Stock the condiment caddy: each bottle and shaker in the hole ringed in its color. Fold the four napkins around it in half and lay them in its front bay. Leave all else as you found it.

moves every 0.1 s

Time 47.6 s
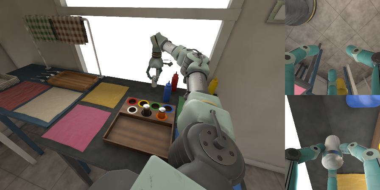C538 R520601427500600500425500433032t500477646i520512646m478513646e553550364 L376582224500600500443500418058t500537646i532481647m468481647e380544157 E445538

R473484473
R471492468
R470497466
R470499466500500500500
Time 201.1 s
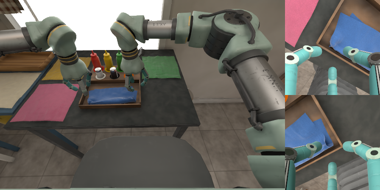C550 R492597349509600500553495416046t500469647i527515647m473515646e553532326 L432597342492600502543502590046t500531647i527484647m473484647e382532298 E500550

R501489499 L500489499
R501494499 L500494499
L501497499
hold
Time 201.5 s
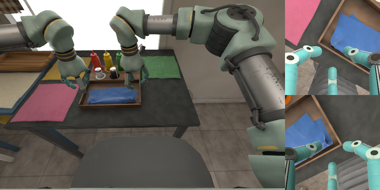C550 R492594349509600499553495416046t500469647i527515647m473515646e553530325 L432594342492600502543502590046t500531647i527484647m473484647e382531297 E500550

hold
R501499499500499501500
R501500499500497501500
R500501500500494501500
R500502500499491502500
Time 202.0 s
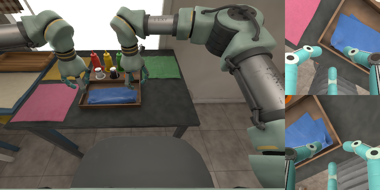C550 R492594349508600500556495417046t500469647i527515647m473515646e553530325 L432594342491600502543502590046t500531647i527484647m473484647e382531297 E500550

R499504501498488503500
R499505501498485504500
R499506502498484504500
R499506502498483504500
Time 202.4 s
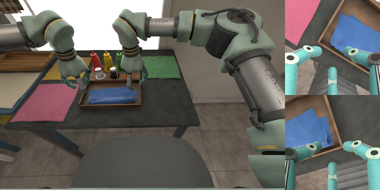C550 R491596350504600498570496428046t500469647i527515647m473515646e554532326 L432594342491600502543502590046t500531647i527484647m473484647e382531297 E500550

R499506502497483504500
R498506502497483504500
R498506502497483504500
R498506501498483504500
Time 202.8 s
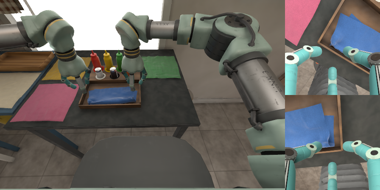C550 R490599351500600495583497445046t500469647i527515647m473515646e555534326 L432594342491600502543502590046t500531647i527484647m473484647e382531297 E500550

R498506502498483504500
R499506502498483504500
R499506502497483504500
R499506502497483504500
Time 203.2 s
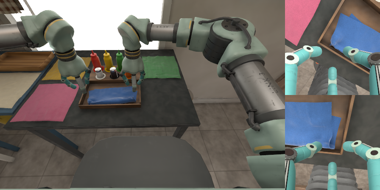C550 R489602352497600491593500464046t500469647i527515647m473515646e554537326 L432594342491600502543502590046t500531647i527484647m473484647e382531297 E500550

R498506502497483504500
R498506502498483505500
R498506502498483505500
R499506501498483504500
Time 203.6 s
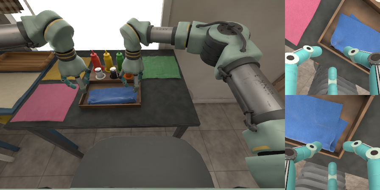C550 R488604353494599487599504485046t500469647i527515647m473515646e554539327 L432594342491600502543502590046t500531647i527484647m473484647e382531297 E500550

R499506501497483504500
R498507502498483504500
R498515501498485504500
R499523501498488503500
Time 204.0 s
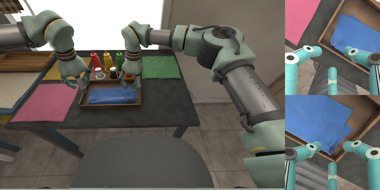C550 R486608354492598482599509506046t500469647i527515647m473515646e551542327 L432594342491600502543502590046t500531647i527484647m473484647e382531297 E500550

R500529500499493501500
R501528500e495525501
R501522499e498521500
R501515498e498515500
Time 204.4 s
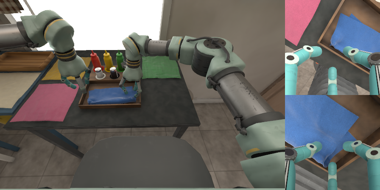C550 R486617354493598481599510512046t500469647i527515647m473515646e550550327 L432594342491600502543502590046t500531647i527484647m473484647e382531297 E500550

R501506499500500501500
hold
R501499499
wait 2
R501500498
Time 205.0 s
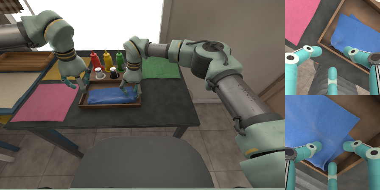C550 R486620354492598481599511512046t500469647i527515647m473515646e550551328 L432594342491600502543502590046t500531647i527484647m473484647e382531297 E500550

R501502498
R501503498
hold
R501501498
hold
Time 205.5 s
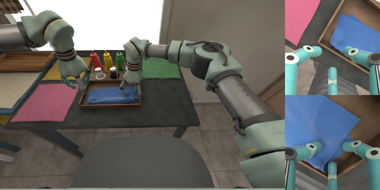C550 R486621354492598481599511512045t500469647i526515646m473515646e550552328 L432594342491600502543502590046t500531647i527484647m473484647e382531297 E500550

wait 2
R501500499i502501501
hold
R500500501
R500500502
R500500504i503502501
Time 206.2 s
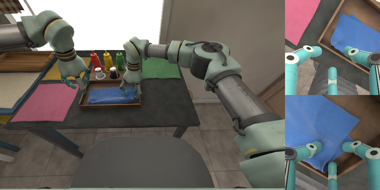C550 R486621354492598481599511512045t500469647i525515646m473515646e550552328 L432594342491600502543502590046t500531647i527484647m473484647e382531297 E500550

R500501505
R499501506i504502501
R499501507
R499501507i506502502
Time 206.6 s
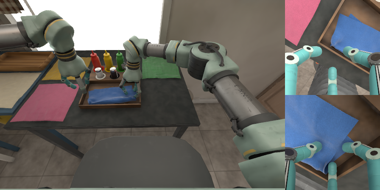C550 R485621357492598481599511512044t500469647i524515646m473515646e547552328 L432594342491600502543502590046t500531647i527484647m473484647e382531297 E500550

R500502507
R500502506
R500502505i507502502
R500502504i508502502
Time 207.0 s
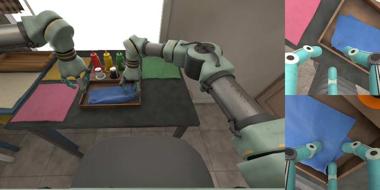C550 R485621360492598481599511512044t500469647i524515646m473515646e545552327 L432594342491600502543502590046t500531647i527484647m473484647e382531298 E500550

R501502503
Ri509502502
Ri510503503
hold
Ri510504503
Ri511504503
